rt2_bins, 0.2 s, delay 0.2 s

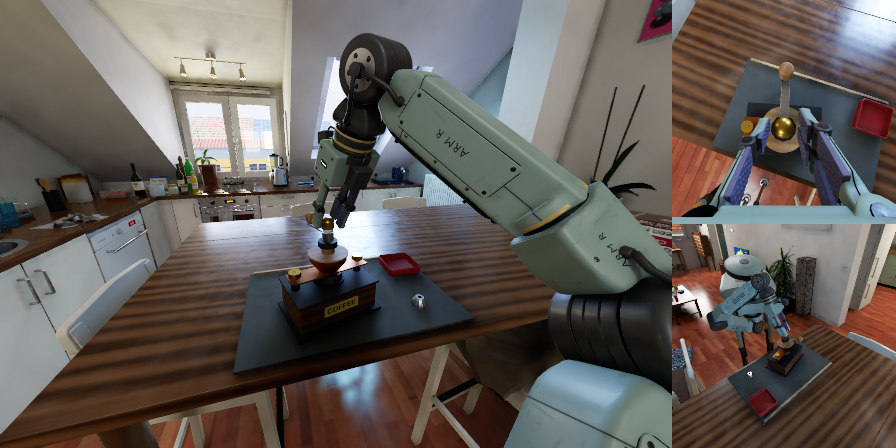R 652 128 223, 33 34 -88, 73 -69 1, 36. Base. Head 13 19. Camera 247 21 352, 92 21 -32, 22 -97 0

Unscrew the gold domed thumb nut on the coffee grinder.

0 128 128 128 128 127 98 179 128 128 128 128 128
